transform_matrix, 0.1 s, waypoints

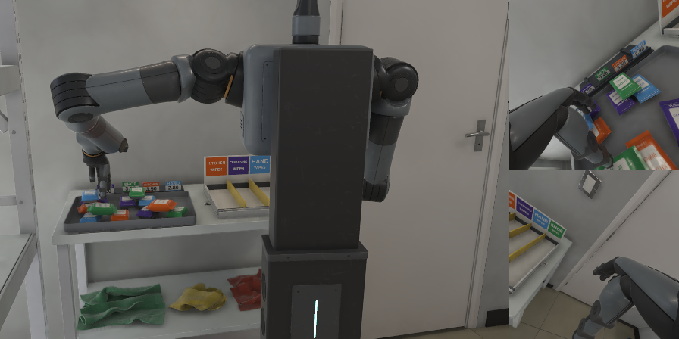R 424 -315 252, 0 0 -100, 100 0 0, 96, tips 17 -13 122, 29 106 123, 6 107 125, -18 107 121. L 418 548 83, -1 -1 -100, -99 -16 1, 84, tips 17 4 124, 28 -97 125, 6 -97 125, -13 -40 67. Base. Camera -1057 232 511, 97 -10 -24, -10 -99 2
right matrix: 0.000 1.000 0.000 0.424 1.000 0.000 0.000 -0.315 0.000 0.000 -1.000 0.252; gripper: 0.096; thumb: 0.017 -0.013 0.122; index: 0.029 0.106 0.123; middle: 0.006 0.107 0.125; ring: -0.018 0.107 0.121
left matrix: 0.160 -0.987 -0.011 0.418 -0.987 -0.160 -0.006 0.548 0.004 0.012 -1.000 0.083; gripper: 0.084; thumb: 0.017 0.004 0.124; index: 0.028 -0.097 0.125; middle: 0.006 -0.097 0.125; ring: -0.013 -0.040 0.067
base: 0.000 0.000 0.000

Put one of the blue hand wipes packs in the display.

left matrix: 0.143 -0.990 -0.001 0.461 -0.990 -0.143 0.003 0.591 -0.003 0.000 -1.000 0.084; index: 0.029 -0.097 0.125
